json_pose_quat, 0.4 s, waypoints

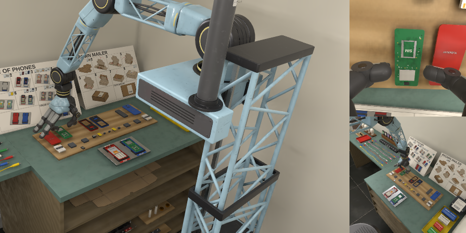R 804 103 44, 0 1 -100, -1 100 1, 43, tips 0 -35 158, 30 125 157, 0 32 160, -30 122 159. Camera -554 894 1022, 57 -67 -49, -70 -70 13
{"arm": {"position": [0.804, 0.103, 0.044], "rotation": [0.001, -0.003, 1.000, 0.007], "gripper": 0.043, "thumb": [0.000, -0.035, 0.158], "index": [0.030, 0.125, 0.157], "middle": [0.000, 0.032, 0.160], "ring": [-0.030, 0.122, 0.159]}}

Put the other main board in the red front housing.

{"arm": {"position": [0.807, 0.103, 0.018], "rotation": [0.003, -0.003, 1.000, 0.008], "ring": [-0.030, 0.125, 0.156]}}
